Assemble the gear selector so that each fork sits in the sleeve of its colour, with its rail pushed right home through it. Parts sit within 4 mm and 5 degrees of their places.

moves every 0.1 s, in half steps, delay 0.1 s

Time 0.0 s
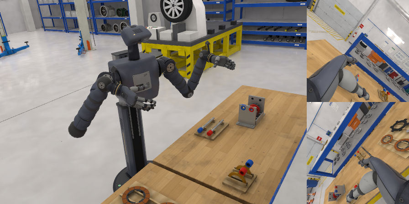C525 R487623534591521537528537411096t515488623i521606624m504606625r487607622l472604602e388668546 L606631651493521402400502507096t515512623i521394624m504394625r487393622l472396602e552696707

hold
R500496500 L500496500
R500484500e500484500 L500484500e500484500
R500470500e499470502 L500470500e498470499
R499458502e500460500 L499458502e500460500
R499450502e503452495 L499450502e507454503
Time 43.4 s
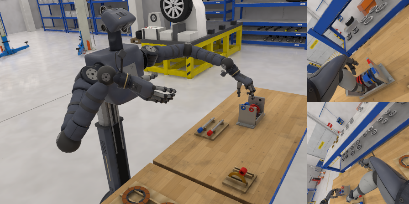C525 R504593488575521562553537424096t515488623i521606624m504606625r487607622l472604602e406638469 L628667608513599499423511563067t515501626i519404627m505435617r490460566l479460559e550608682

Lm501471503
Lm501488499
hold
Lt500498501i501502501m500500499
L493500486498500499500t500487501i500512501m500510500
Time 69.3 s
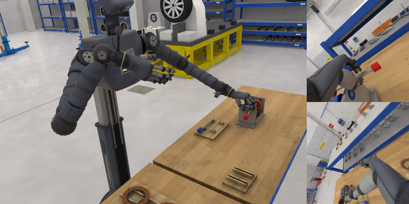C525 R504573488575521562553537424096t515488623i521606624m504606625r487607622l472604602e406618469 L626681585542584465435554553021t515472624i523436625m506435625r490458557l478459551e540628671

Lt500504500l500501505
Li501499500r500500504l500500503
Lr500500502l500500502
L499502497m501500500r500500502l500500502
L490506484
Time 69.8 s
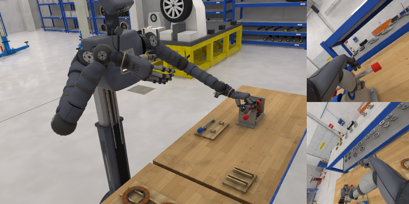C525 R504573488575521562553537424096t515488623i521606624m504606625r487607622l472604602e406618469 L626681585542584465435554553040t515481624i524426625m506425625r490459564l478460558e540628671

L479508470r500500502
L474510461503502499500
L472510461505504498500
L476506467507508499500
L482504476508510497500e520484496
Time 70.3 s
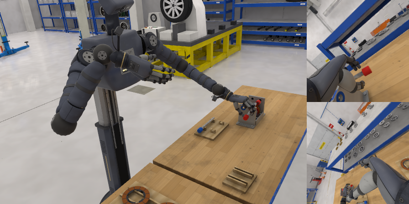C525 R504573488575521562553537424096t515488623i521606624m504606625r487607622l472604602e406618469 L621683578542584466436554555040t515481624i524426625m507425625r490459566l478460559e539631668

L486502483510510498500e521480499
L485502484510510498500e519482498
L485500484507510499500e517482497
L489498486507508499500e514484498
Le508492497
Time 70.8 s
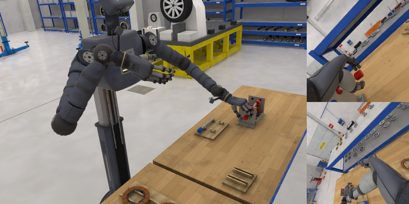C525 R504573488575521562553537424096t515488623i521606624m504606625r487607622l472604602e406618469 L616684572541586469443550565040t515481624i524426625m507425625r490459566l478460559e544627667

L498502499502502501500
hold
L500500500
hold
hold
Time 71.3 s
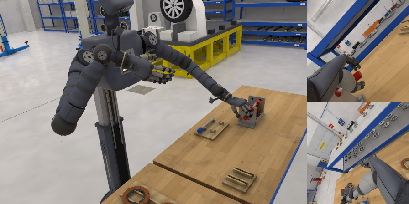C525 R504573488575521562553537424096t515488623i521606624m504606625r487607622l472604602e406618469 L615684571540587470445549568040t515481624i524426625m507425625r490459566l478460559e545626666

Lt500495500i500504500m500505500
hold
Li500504500m500505500
Lt500496500i500504500m500505500
Li500504500m500505500
Lt500496500i500504500m500505500
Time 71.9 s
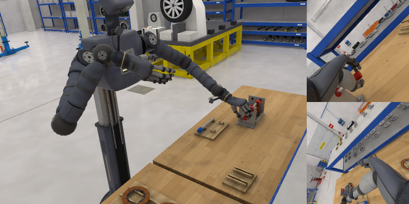C525 R504573488575521562553537424096t515488623i521606624m504606625r487607622l472604602e406618469 L615684571540587470445549568028t515475624i524431625m507432625r490459566l478460559e545626666

Lt500496500i500504500m500505500
Lt500496500i500504500m500505500
Lt500501500i500504500m499500500
Li500504500
Li500504500m500500499
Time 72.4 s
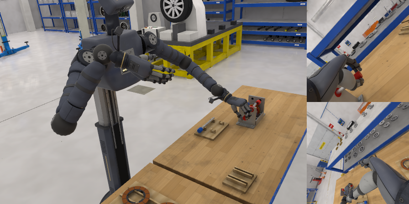C525 R504573488575521562553537424096t515488623i521606624m504606625r487607622l472604602e406618469 L615684571540587470445549568022t515474625i524438625m506435626r490459566l478460559e545626666

Li500505500
Li500505500
Li500505500
Li499506500
Li499506500
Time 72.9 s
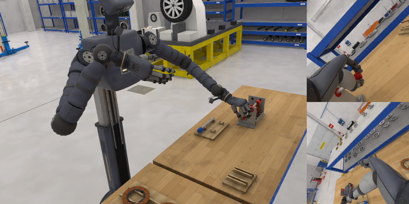C525 R504573488575521562553537424096t515488623i521606624m504606625r487607622l472604602e406618469 L615684571540587470445549568020t515475624i524444626m507435625r490459566l478460559e545626666

Lt500497499i499502499m500501499
Lt501492498i499502498m500503499r500500498l501500499
Lt501491498i499502498m499504499r500500497l501500497
Lt501490499i499503499m499504499
Lt501490498i499504499m499506498r500500497
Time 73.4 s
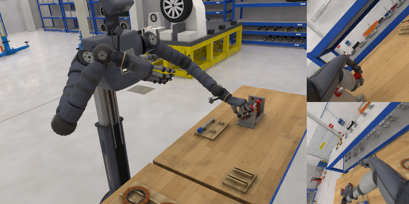C525 R504573488575521562553537424096t515488623i521606624m504606625r487607622l472604602e406618469 L615684571540587470445549568016t515472624i523447625m506436625r490459564l479460558e545626666

Lt501490498r500500497l500500498
L501496503t501489497i499505498m500509497l500500498
L501492507r500500497l500499498
L500490509r500500497l500499498
L500490509
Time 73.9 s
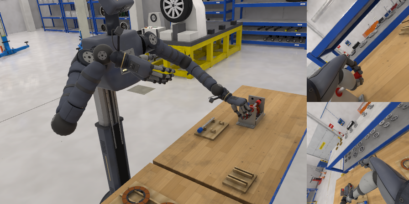C525 R504573488575521562553537424096t515488623i521606624m504606625r487607622l472604602e406618469 L616683572540587470445549568013t515471624i523449624m506436625r490460560l479460554e545625667

L499490506t500489497i500503499r500499497l500499498
Lt500487496m500509496l500499498
Lt501485496i499504499m500510496
Lt501484495m500512495r499499499
Ll500500499
Lr499499499
Lr500499499
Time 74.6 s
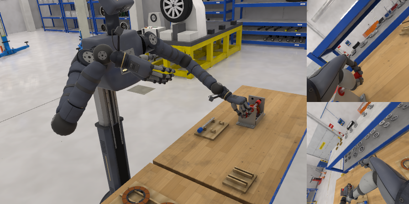C525 R504573488575521562553537424096t515488623i521606624m504606625r487607622l472604602e406618469 L616682573540587470445549568012t515470624i523450624m507436625r490458556l478458551e545623668

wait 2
L506500507
L512500512
L516500518
L515498520
L520500527
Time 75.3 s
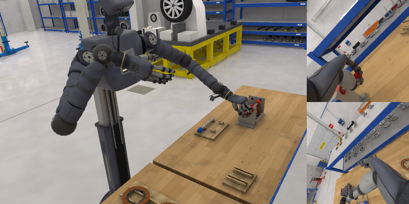C525 R504573488575521562553537424096t515488623i521606624m504606625r487607622l472604602e406618469 L618682575540587470445549568012t515470624i523450624m507436625r490457556l478458551e545623669

L523498531
L523498531
L522498528
L518498524
L515498520t500485496i500502499
